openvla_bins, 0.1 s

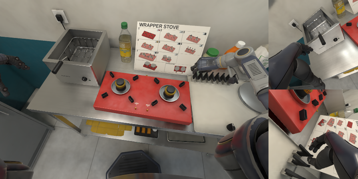R 386 -109 754, 5 15 99, -99 -11 7, 18, tips 15 31 124, 24 63 125, 6 64 125, -10 40 67, -21 40 59. L -424 -37 444, 0 54 84, -8 84 -54, 96, tips 15 12 123, 21 -106 124, 4 -106 125, -13 -107 122, -28 -104 102. Base. Head -7 57. Camera 667, 0 -54 -84

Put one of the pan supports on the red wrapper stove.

128 130 132 128 128 128 34 128 126 129 128 128 129 128 128 129 128 128 128 128 128 128 128 128 128 128 128 128 255 128 128 128 128 128 128 128 128 128 128 128 128 128 128 128 128 128 128 128 128
